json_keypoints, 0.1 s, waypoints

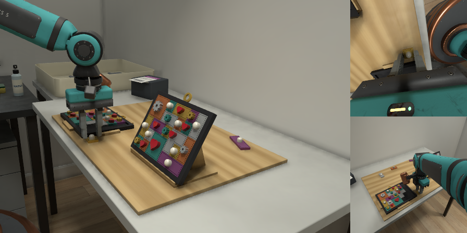R 383 -250 35, 0 0 -100, -96 27 0, 28. Camera -31 -959 354, 68 66 -32, 70 -71 3
{"arm": {"points": [382.6, -249.6, 155.1, 406.2, -256.1, 35.2, 359.9, -243.2, 35.0]}}

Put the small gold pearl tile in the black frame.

{"arm": {"points": [382.5, -249.5, 151.6, 406.3, -255.9, 31.7, 359.9, -243.4, 31.5]}}
